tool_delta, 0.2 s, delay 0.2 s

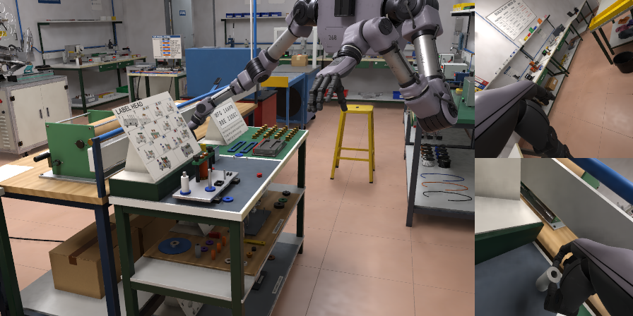R -261 584 2021, 0 100 -3, -100 0 -1, 11, tips 15 28 108, 23 65 109, 5 44 68, -11 40 60, -27 38 55. L 241 228 1165, -1 98 -21, 84 12 52, 96, tips 15 12 123, 26 -105 124, 5 -106 125, -16 -106 122, -40 -102 103. Base. Camera 1424, -1 30 95, 100 2 0

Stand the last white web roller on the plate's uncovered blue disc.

R504493475500500499489t501508498i499492497m500500497r500502496l500501498 B500500500
